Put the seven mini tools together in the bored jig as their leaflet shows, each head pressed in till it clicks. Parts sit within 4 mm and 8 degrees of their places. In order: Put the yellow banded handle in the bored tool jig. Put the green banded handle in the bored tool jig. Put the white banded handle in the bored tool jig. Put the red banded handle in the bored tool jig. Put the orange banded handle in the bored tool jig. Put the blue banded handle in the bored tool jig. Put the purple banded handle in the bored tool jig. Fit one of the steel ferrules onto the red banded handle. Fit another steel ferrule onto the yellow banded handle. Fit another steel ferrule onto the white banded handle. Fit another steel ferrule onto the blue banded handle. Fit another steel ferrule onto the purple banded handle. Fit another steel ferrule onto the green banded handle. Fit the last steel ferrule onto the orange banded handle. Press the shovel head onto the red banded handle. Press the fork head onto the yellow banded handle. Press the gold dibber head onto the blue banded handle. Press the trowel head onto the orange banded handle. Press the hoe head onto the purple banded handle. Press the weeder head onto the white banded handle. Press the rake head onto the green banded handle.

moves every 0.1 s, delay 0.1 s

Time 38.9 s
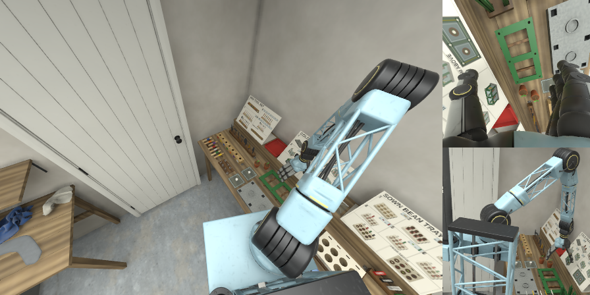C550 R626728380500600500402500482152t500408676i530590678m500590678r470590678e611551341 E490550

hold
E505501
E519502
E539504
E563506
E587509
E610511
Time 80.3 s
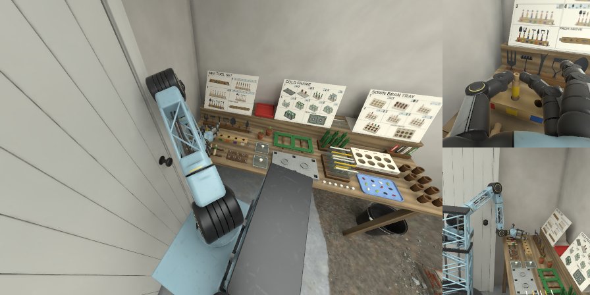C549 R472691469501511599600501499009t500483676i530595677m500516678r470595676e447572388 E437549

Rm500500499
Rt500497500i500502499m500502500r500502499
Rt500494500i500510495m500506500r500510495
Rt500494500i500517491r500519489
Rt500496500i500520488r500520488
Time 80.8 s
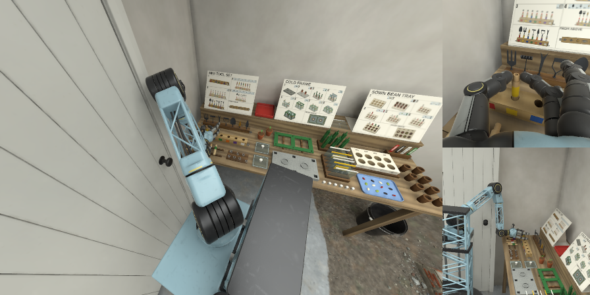C549 R472691469501511599600501499015t500480676i530598675m500518678r470598674e447572388 E437549

Ri500515490r500517489
Ri500511492r500512492
R500499500t500502500i500509492m500499500r500508494
R500494500t500502499m500497499
R500487499499500500500t500507498i500502498m500490497r500499501e498487491
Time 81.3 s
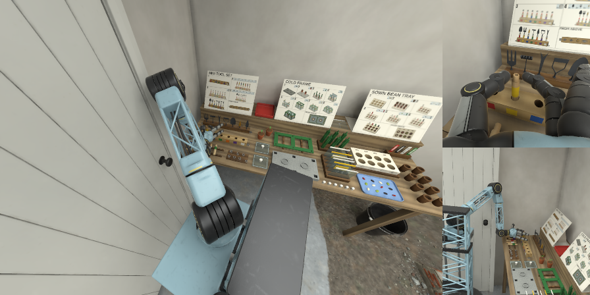C549 R472691469501511599600501499023t500476676i530620661m500522678r470623658e447572388 E437549

R502483497494501501500t500502500i500504496m500498500r500501499e497471481
R504482493487503503500t500504499i500504497m500495499r500499500e505455472
R508485489482505505500t500499501i500503497m500503502r500501499
R511489487479505505500i500505496r500503497
R511492485478504505500t500498501m500503501r500503497
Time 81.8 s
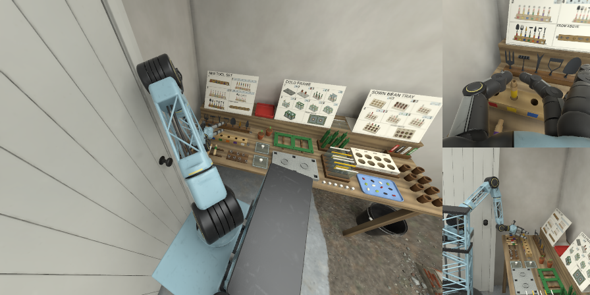C549 R474684466504526596600505494012t500480675i530622660m500516677r470621660e450555378 E437549

R511495484476504505500r500504496
R512498484475504505500
R513500484474504505500r500503497
R512502484474503505500
R512504485474503505500
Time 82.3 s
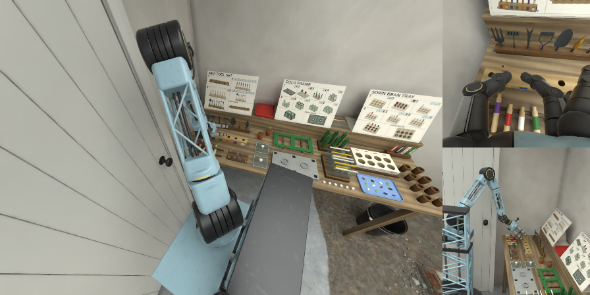C549 R481684457507564576598510483017t500479676i530625657m500519678r470621660e466532362 E437549

R513506486474502505500r500503497
R512508488474501504500
R513510488473501504500r500503497
R511514488472500504500r500503497
R512518489471500504500r500503497
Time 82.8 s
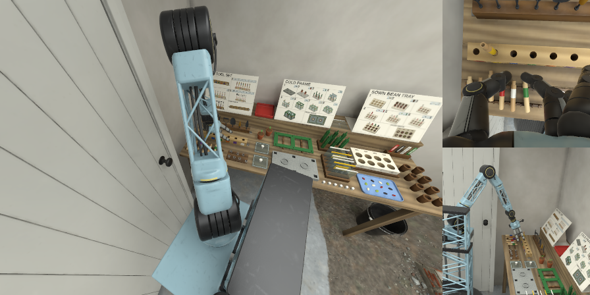C549 R487688448503592539596508474017t500479676i530625657m500519678r470619662e483527360 E437549

R511524491471499503500r500503497
R508528492474499503500r500503497
R504525495484499502500r500504496
R502518498493499501500
R500509499r500506495
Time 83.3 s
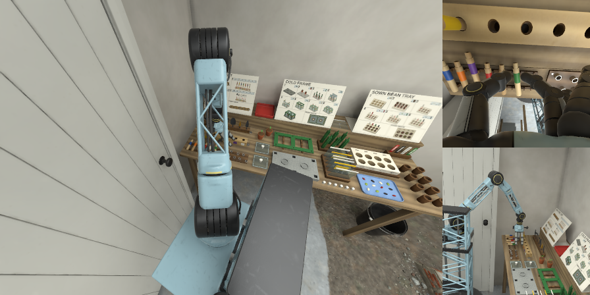C549 R492700441498600496596501473017t500479676i530625657m500519678r470615665e492539374 E437549

R500505501499500500500
hold
R500502500r500505496
Rr500505496
Rr500505496
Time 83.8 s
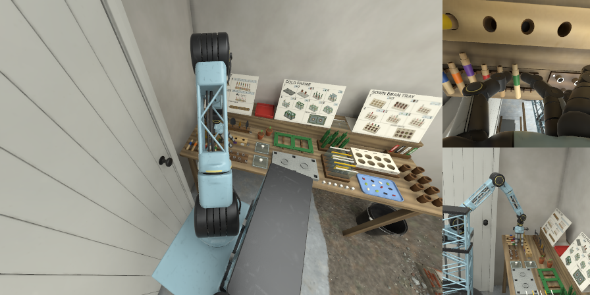C549 R492703442498600493596500473017t500479676i530625657m500519678r470619662e493541378 E437549

Rr500504496
hold
hold
R500504500502497500500
R499510501504493501500
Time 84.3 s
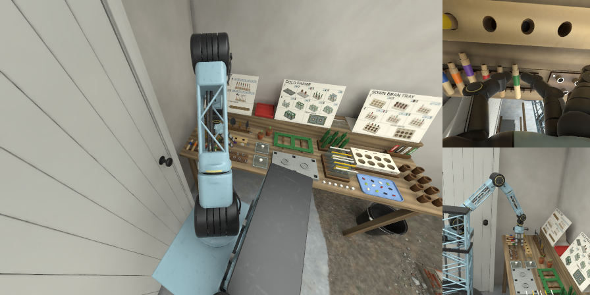C549 R492703442498600493596500473017t500479676i530625657m500519678r470624657e493541378 E437549

R499516501505490501500
R499519501505490501500
R499516500503494500500
R500512499t500502500m500498500
R500507499t500505500m500495500
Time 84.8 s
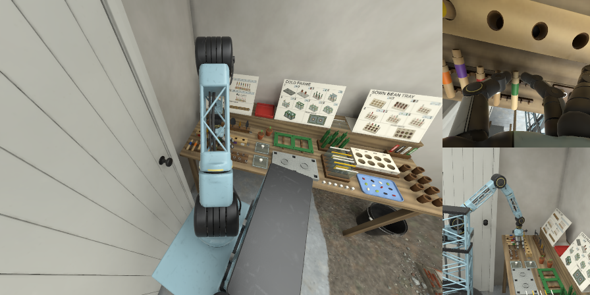C549 R492711442498600500599502488017t500479676i530625657m500519678r470624657e495544381 E437549

R500504500t500505500
R500501500t500505500m500495500
Rt500501499m500498499
Rt500504498i500497503m500492497r500497503
Rt500507496i500493506m500487494r500493506
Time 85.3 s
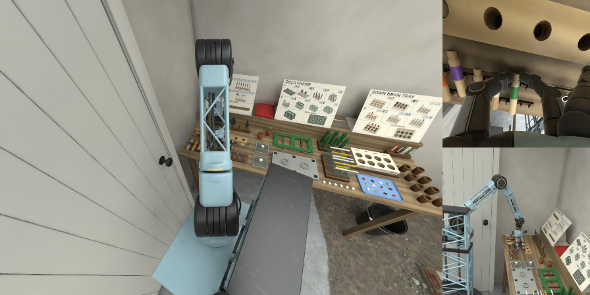C549 R492713442498600500599502488010t500483676i530625657m500516679r470624657e495546382 E437549

R500500500t500509496i500493506m500486494r500493506
Rt500510496i500492506m500486494r500492506
Rt500508498i500492506m500489496r500492506
Rt500504499i500492506m500494498r500492506
R500499500i500492505r500492505
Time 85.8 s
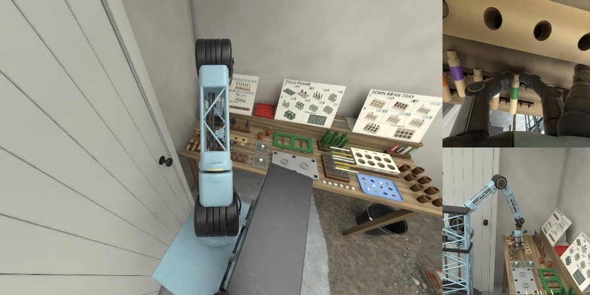C549 R492713442498600500599502488007t500483675i530615665m500514677r470615665e495546382 E437549

R500494500i500493504r500492505
R500487500502500500500i500495503r500494504
R500480499508502501500i500494503r500494503
R501476499514505501500
R502473500520507501500i500496502m500492497
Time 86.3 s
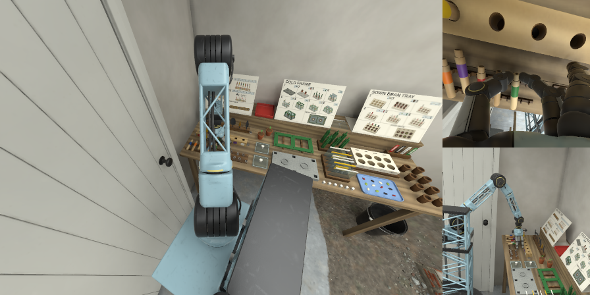C549 R492708442497600505599503487008t500483676i530605672m500515678r470604672e495541377 E437549

R502473501525508500500i500497501r500498501
R502475502526509499500
R502478503526509497500t500506498i500497502m500491497r500497502
R502480505526508496500t500507498i500497502m500489496r500496502
R503481506527508494500t500508497i500497502m500488495e467500496
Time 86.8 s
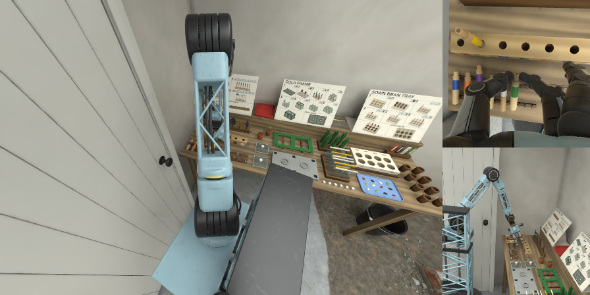C549 R493695444502589546596511476008t500483676i530599674m500515678r470599674e492529364 E437549

R504483507526508492500t500509496i500497501m500486494r500497501e462508504
R503485509526507490500t500510496m500484493e461516513
R504486510526506489500t500509496e460524520
R505487510526507487500i500499500e459532526
R505489511526507486500e457540531
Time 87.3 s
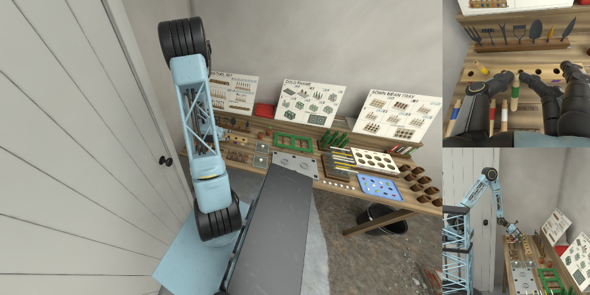C549 R495684449520557580595511469007t500484675i530595676m500514678r470595676e475533366 E437549

R505490512525507485500e457548533
R505491514525507485500e466552536
R505492514525507485500e471557536
R506494513522506487500
R504496510516504491500
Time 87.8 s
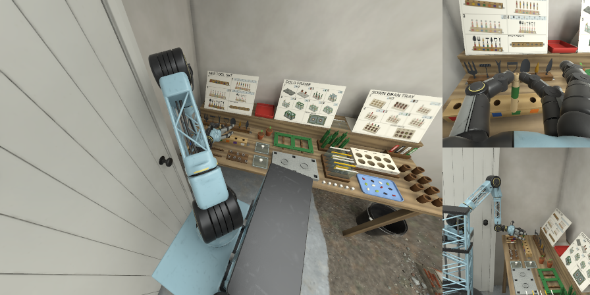C549 R499677456539511592592502461007t500484675i530594676m500514678r470595676e457556382 E437549

R502498506510503495500
R501499503
R501500502502501499500t500506498m500488495r500499501
R501500501502500499500t500503499m500493497
R500500501i500503499r500502499
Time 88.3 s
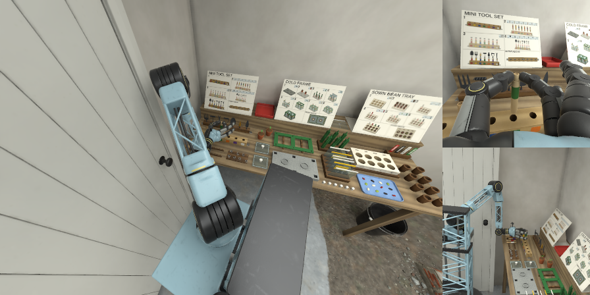C549 R500675460543492590590500457007t500484675i530594676m500514678r470595676e452567387 E437549

Ri500504499r500503498
Ri500504498r500504498
hold
hold
R500511500499500500500
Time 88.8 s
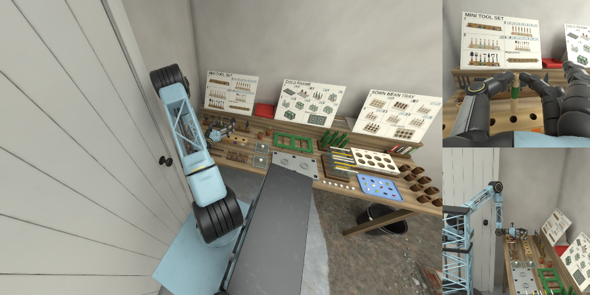C549 R500675460543491590590500457008t500483676i530598674m500515678r470599674e452568388 E437549

R499521501497500500500i500502500r500501499
R499521501
R500514500
R500513500
R500515500
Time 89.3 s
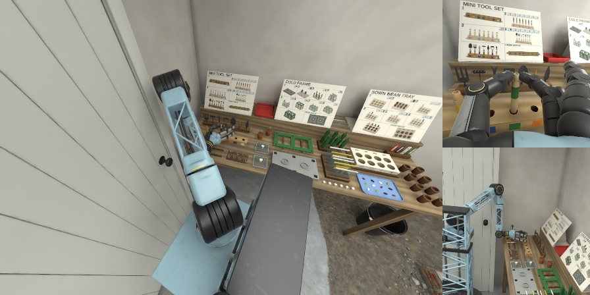C549 R500683460543493590590499457008t500483676i530601674m500515678r470600674e451574391 E437549

R500516500
R500516499
R500513500
R500509500
R500504500
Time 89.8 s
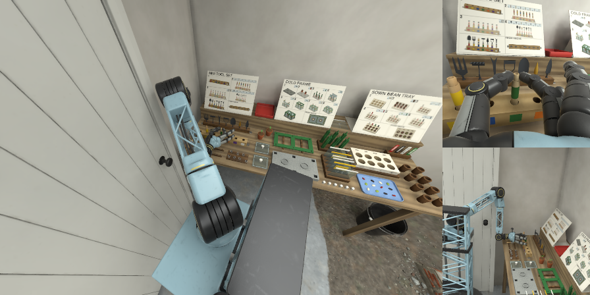C549 R500691460543493590590499457008t500483676i530600674m500515678r470600673e450582394 E437549

hold
hold
hold
Rt500502500m500496499
Rt500501500m500499500
Rt500499500m500501500
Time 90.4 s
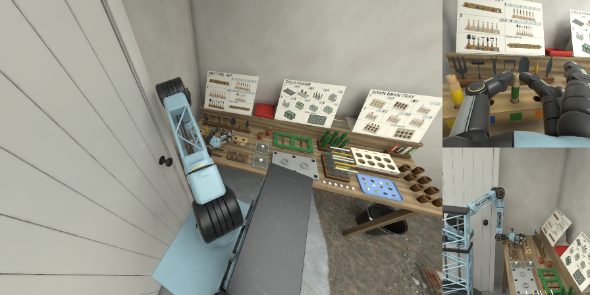C549 R500692460543493590590499457009t500483676i530600674m500515678r470600673e450583395 E437549

hold
Rt500499499m500501499
Rt500498500
Rt500494500i500502499m500505500r500502499
Ri500513492r500512493
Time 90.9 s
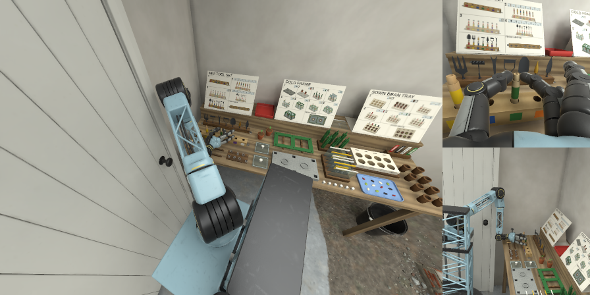C549 R500692460543493590590499457013t500481676i530600674m500517677r470600673e450583395 E437549

Ri500516490r500518489
Ri500515490m500502500r500518488
R500496499t500502500i500513489m500498500r500514489
R500489499499500500500t500506498i500507494m500491497r500505496
R499483499495500504500t500501500i500506495m500499500r500505496e499471485
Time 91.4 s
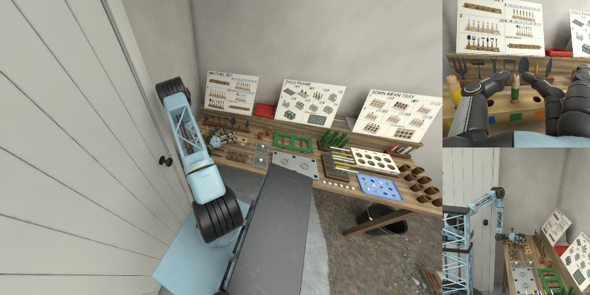C549 R500691460543494590590499457020t500477676i530619662m500520678r470621659e450582395 E437549

R497482497489499510500t500505499i500504497m500493498r500500501e493453471
R494484495485498513500t500499501i500505496m500503502r500502498e491444462
R493487493483498514500r500501499e496444459
R492491492482498515500e503446460
R491494491481498515500e515448463
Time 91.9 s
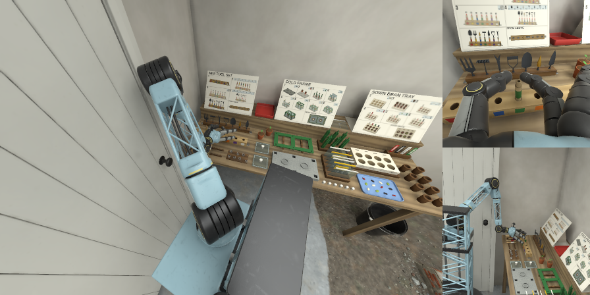C549 R498684458538522590591507459016t500479676i530623658m500518678r470624657e448560380 E437549

R491496490480498515500i500502498e530448466
R491498490478497515500e541451468
R490499491477495515500e546456471
R489501491476494515500
R490503492475494514500i500503497
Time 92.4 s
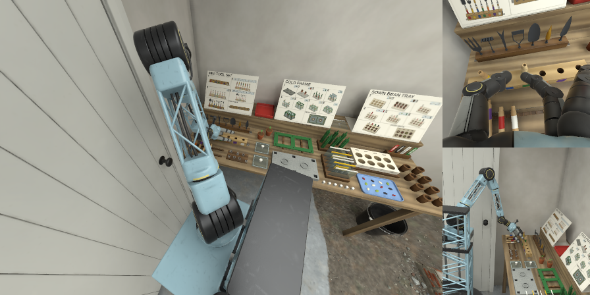C549 R492684452522562575590517460017t500479676i530623659m500519678r470625657e462535363 E437549

R491505492474493511500
R491507493475492509500
R491509494475492508500
R492511495474491506500
R491514496473490504500
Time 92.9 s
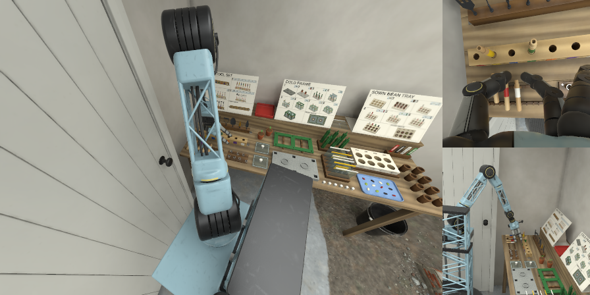C549 R486689447502591542592515463017t500479676i530622659m500519678r470625657e482526359 E437549

R491518496473490503500
R492524497472489502500
R494526498476491501500
R496522500486495500500
R497515500495498500500
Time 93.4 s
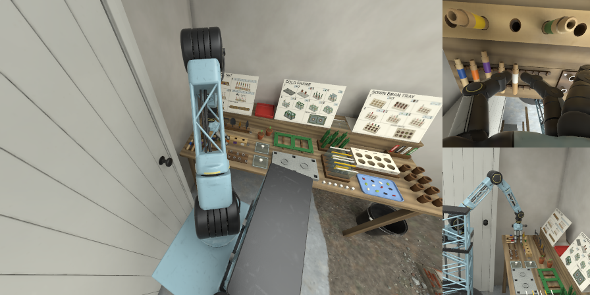C549 R482700443496600497597503474017t500479676i530622659m500519678r470625657e487538373 E437549

R499508500498499501500
R500504501
R500503501500500500500
hold
hold
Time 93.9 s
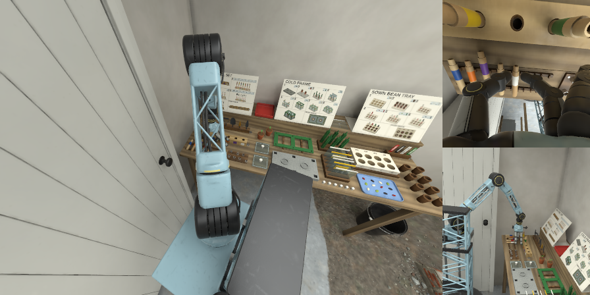C549 R482703443496600494597502475017t500479676i530622659m500519678r470625657e487542378 E437549

hold
hold
hold
hold
R500505500
R500511499e504507506
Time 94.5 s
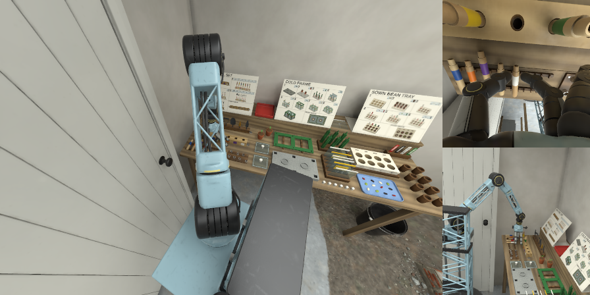C549 R482703444496600494597503475017t500479676i530622659m500519678r470625657e487542378 E437549

R500516500
R501518500500501500500
R500515500
R500510500t500502500i500502498m500498500
R500505499t500505500m500494500
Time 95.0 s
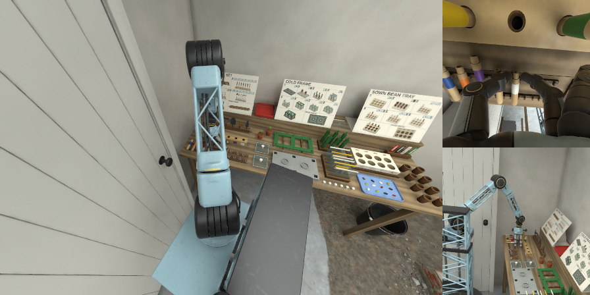C549 R482711443496600494597502475017t500479676i530622659m500519678r470625657e488547382 E437549

R500504499
Rt500505500i500503497m500494500
Rt500502499m500496498
Rt500505498i500501499m500490496r500496504
Rt500509496i500497502m500485493r500493506
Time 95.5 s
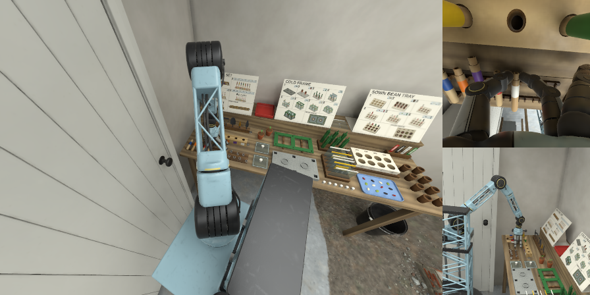C549 R482712443496600494597502475009t500482676i530621660m500515679r470625657e487548383 E437549

Rt500511495i500493505m500484493r500493506
Ri500493505m500484493r500492506
Rt500511496i500496503r500492506
Ri500499500r500492506
R500499500i500501499r500492505
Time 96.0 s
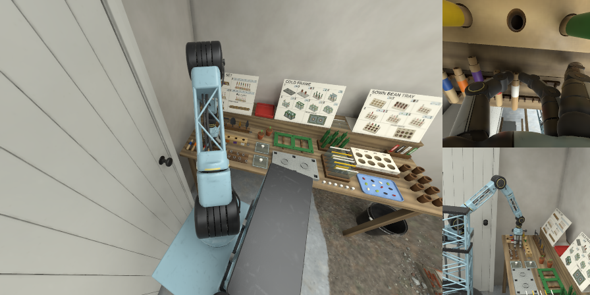C549 R482712443496600494597502475007t500483675i530607671m500513678r470613666e487548383 E437549

R500493500i500501499r500492505
R501486500501500500500r500492505
R503478499507499500500r500492505
R507472499513498499500
R515468498520498498500
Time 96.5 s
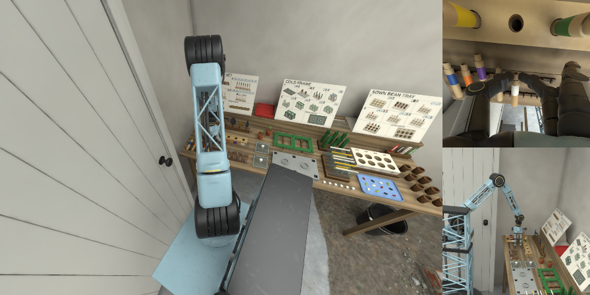C549 R483705443496600501597504476007t500483676i530603673m500513678r470601674e488543379 E437549

R523467498526499497500
R528470498528500496500
R530475499527500496500
R530480500525500495500
R532483500524501495500e510493491
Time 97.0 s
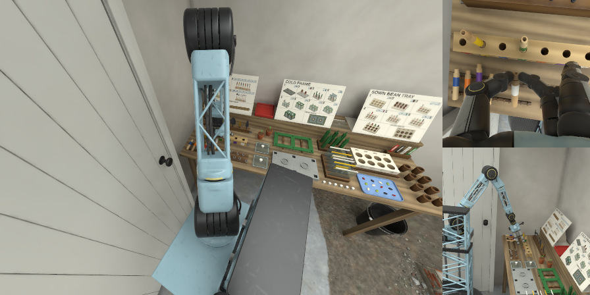C549 R497690444502589545598508481007t500483676i530603673m500513678r470599675e494527360 E437549

R532485500524501495500e509499500
R533487501524501495500
R535489501523502494500
R535490502523502493500
R536491502523503493500
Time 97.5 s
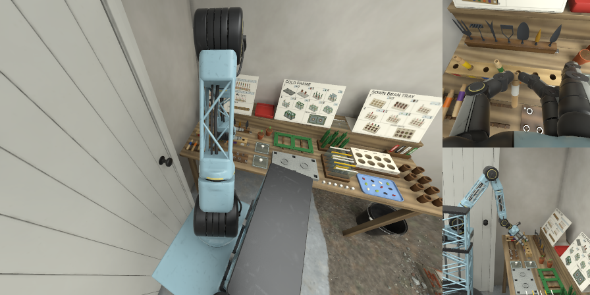C549 R514682445510562578598506482007t500483676i530603673m500513678r470599675e500527361 E437549

R539492502523504493500
R541492502523504493500
R542493503524505493500
R542494503522505493500
R532497503515504495500
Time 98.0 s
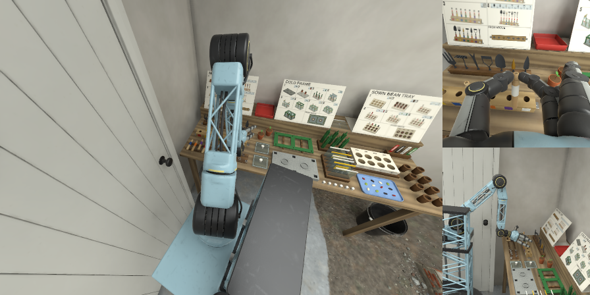C549 R536676447522524594597501477007t500483676i530603673m500513678r470599675e508542378 E437549

R520498502508503497500
R509499501504502499500
R504500501
R503500500501501500500
R502500500501501500500
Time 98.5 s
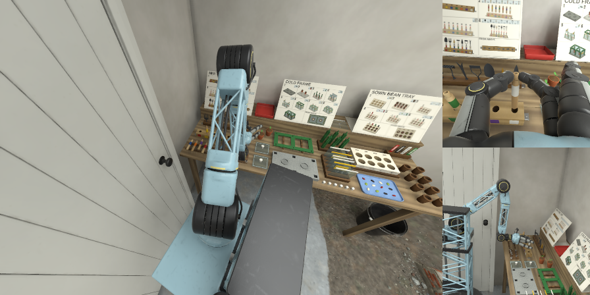C549 R544674448526513596596500474007t500483676i530603673m500513678r470599675e513550384 E437549

hold
hold
hold
R500503499504500499500
R500507499508500498500
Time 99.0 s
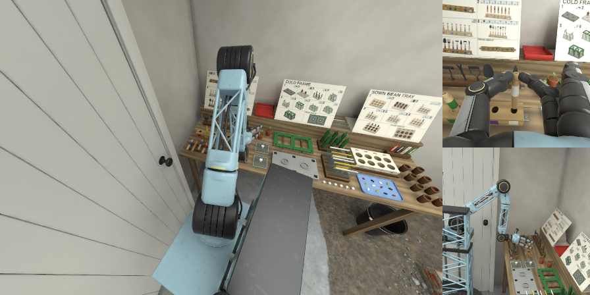C549 R544674448527512596596501473007t500483676i530603673m500513678r470599675e513551385 E437549

R500516500507500499500
R500521500
R500518500
R500514500
R499513500
